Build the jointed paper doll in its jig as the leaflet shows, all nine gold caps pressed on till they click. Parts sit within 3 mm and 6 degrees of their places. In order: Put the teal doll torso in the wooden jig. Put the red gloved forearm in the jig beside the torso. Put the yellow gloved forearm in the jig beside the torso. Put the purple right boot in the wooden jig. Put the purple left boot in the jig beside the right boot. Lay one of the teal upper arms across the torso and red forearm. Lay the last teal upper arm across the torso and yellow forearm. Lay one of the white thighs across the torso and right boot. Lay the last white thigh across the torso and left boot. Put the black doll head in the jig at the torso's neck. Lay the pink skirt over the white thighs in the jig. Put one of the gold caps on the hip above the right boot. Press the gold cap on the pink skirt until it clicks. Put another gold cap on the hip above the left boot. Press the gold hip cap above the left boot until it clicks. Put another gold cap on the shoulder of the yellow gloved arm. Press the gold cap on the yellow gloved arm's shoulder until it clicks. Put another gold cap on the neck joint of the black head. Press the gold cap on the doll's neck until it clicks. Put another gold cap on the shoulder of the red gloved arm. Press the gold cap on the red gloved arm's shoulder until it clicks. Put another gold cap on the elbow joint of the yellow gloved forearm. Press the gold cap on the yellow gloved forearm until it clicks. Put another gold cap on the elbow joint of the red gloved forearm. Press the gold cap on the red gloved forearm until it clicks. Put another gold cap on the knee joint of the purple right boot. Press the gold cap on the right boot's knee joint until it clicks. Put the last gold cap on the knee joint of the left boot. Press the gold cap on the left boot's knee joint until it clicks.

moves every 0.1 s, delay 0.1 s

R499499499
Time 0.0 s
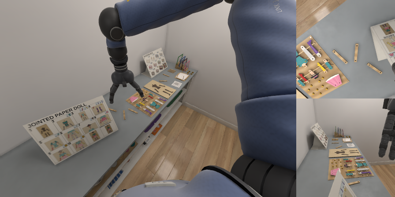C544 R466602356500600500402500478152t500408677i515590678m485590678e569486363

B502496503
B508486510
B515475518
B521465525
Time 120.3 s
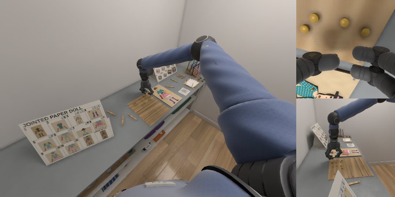C544 R492676448510598514416501554016t500480659i515518660m485518660e565545382

R481507495
R492503498
hold
hold
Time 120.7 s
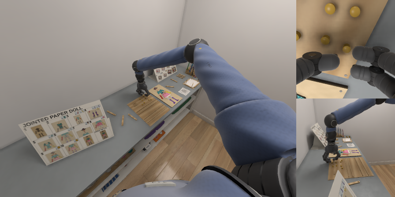C544 R487679447510598515416501554016t500480659i515518660m485518660e560547382

hold
R499502499
R499506499
R500508498
R500506498
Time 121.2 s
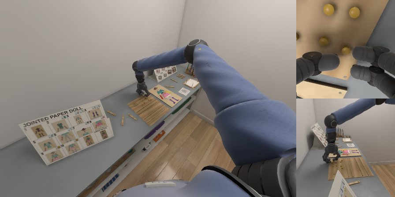C544 R487680447510598515416500554016t500480659i515518660m485518660e560548382

R500502499
hold
R499498499
hold
Rt500504500i500496500m500496500
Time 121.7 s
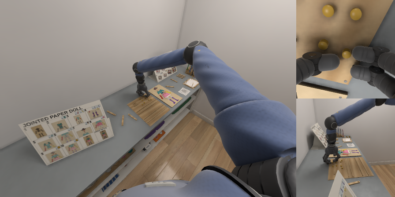C544 R487682447510598515416500554016t500480659i515518660m485518660e560550382

Rt500505500i500495500m500495500
Rt500505500i500495500m500495500
Rt500504500i500495500m500495500
Rt500504500i500495500m500495500
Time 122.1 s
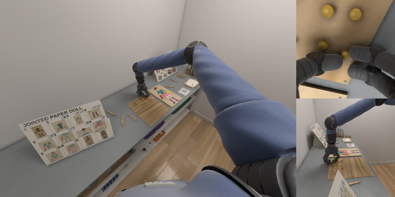C544 R487682447510598515416500554005t500485659i515513660m485513660e560550382

Rt500499500i500499500m500495500
Rt500500499i500499499m500500499
Rt500502498i500497498m500500499
Rt500503498m500500499
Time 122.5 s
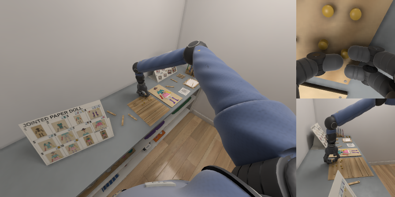C544 R487682447510598515416500554003t500485659i515512660m485509660e560550382

R499495499e497498500
R501491499t500503498
R509484500m500499500
R520481501
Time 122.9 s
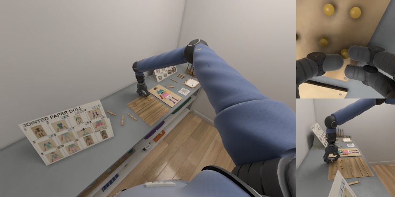C544 R487680447510598515416500553003t500485659i515512660m485509659e560548382

R536482505
R550486507e540490494
R557491508e541492493
R557494507e541498492
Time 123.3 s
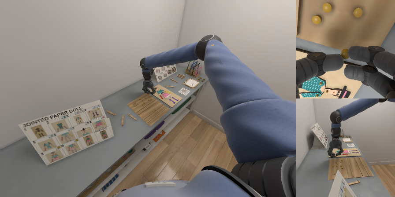C544 R508674450509598515415500553003t500485659i515513660m485509659e578542380

R557498507e539500491
R556500507e538502490
R551503506e532504491
R545505506e526505492
